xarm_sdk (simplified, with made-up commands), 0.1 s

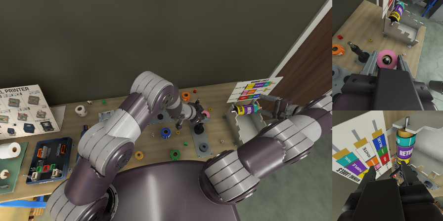R 397 -582 215, 75 42 -51, -56 -1 -83, 71. L 390 -274 200, 18 -72 -67, -97 -25 1, 54. Base. Camera 11 -16 906, 53 -9 -85, -16 -99 0
right.set_servo_cartesian([397.4, -582.4, 215.1, -121.7, 13.2, -68.9])
right.set_gripper_position(638)
left.set_servo_cartesian([389.9, -274.1, 200.1, 179.1, -48.1, -75.1])
left.set_gripper_position(487)
base.move(0.0, 0.0, 0.0)

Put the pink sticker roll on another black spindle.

right.set_servo_cartesian([397.0, -582.8, 215.0, -121.6, 13.2, -68.9])
left.set_servo_cartesian([388.6, -271.8, 189.9, 179.2, -48.4, -75.2])
left.set_gripper_position(442)
